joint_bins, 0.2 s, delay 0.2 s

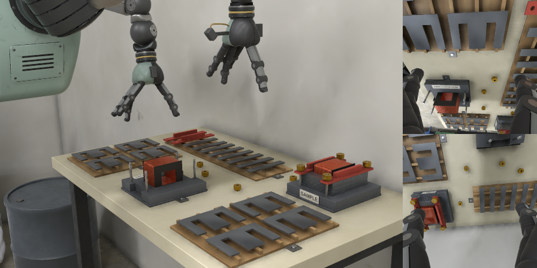R joints 122 23 -117 101 -71 26 75, 529 -118 260, 0 0 -100, 0 100 0, 126, tips 0 -76 145, 23 103 129, 0 74 147, -23 103 129. L joints 102 53 -111 116 -67 10 -34, 455 211 135, -7 -21 -97, 99 -11 -4, 126, tips 0 76 145, 23 -103 129, 0 -74 147, -23 -103 129. Torso joints 812. Base. Camera -221 -1081 470, 53 81 -27, 83 -55 -3

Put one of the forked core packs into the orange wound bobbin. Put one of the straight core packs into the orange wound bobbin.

128 128 128 128 128 128 128 255 128 128 128 128 128 128 128 128 128 128 128 128 138 123 116 128 130 124 137 255 128 128 128 128 128 128 128 128 128 128 128 128 129 128 128 128
